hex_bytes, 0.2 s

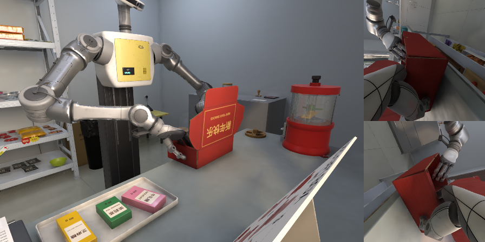R 6 332 704, 44 82 -37, 69 -4 73, 13, tips 20 57 125, 32 88 138, 10 86 140, -11 83 133. L 193 335 898, 52 68 -52, 70 2 72, 6, tips 19 -53 128, 27 -74 137, 7 -75 135, -13 -75 134. Base. Camera 1165, 0 25 97, 100 0 0

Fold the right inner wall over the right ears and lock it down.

8187F881A825681805FF58008008008008008008008008007FF7F17FE800804800800800800FFF800800800800800800800800800800800800800800800
